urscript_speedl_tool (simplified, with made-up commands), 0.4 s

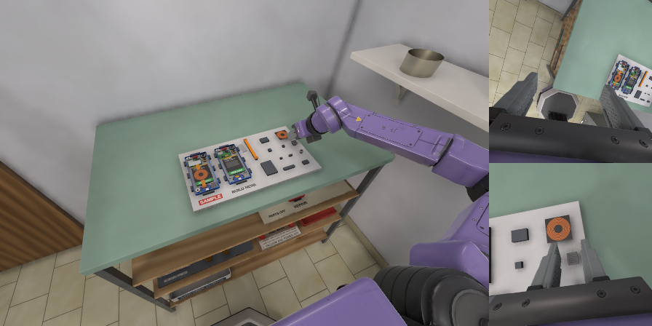R 181 476 563, -23 79 56, 93 0 38, 32. L -485 145 217, 6 94 32, 82 -23 52, 94. Base. Head -22 48. Camera 529, 0 74 67, 100 0 0

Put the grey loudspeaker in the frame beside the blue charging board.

right: speedl(in_tool([-0.017, 0.000, 0.017, 0.00, 0.00, 0.00]), a=5)
right: rq_move(168)
left: speedl(in_tool([0.000, 0.000, 0.000, 0.00, 0.00, 0.00]), a=5)
left: rq_move(0)
set_base([0.000, 0.000, 0.000])
set_head([0.00, 0.00])
